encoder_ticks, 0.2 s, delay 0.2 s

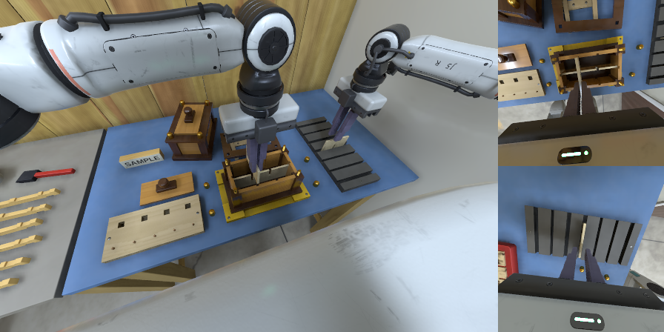R joints 92 74 -93 96 -89 90 -66, 440 -437 949, 0 0 -100, -100 2 0, 20. L joints 100 -7 -89 84 100 -91 90, 362 -118 1012, 0 0 -100, -2 -100 0, 5. Torso joints 381. Base. Head -19 54. Camera 139 -24 1340, 56 -19 -81, -32 -95 0
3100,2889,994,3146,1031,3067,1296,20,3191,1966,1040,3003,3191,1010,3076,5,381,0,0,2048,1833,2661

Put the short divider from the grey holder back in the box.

3089,2888,962,3141,1024,3025,1299,20,3174,1964,1025,3008,3175,1026,3079,0,383,0,0,2048,1833,2661
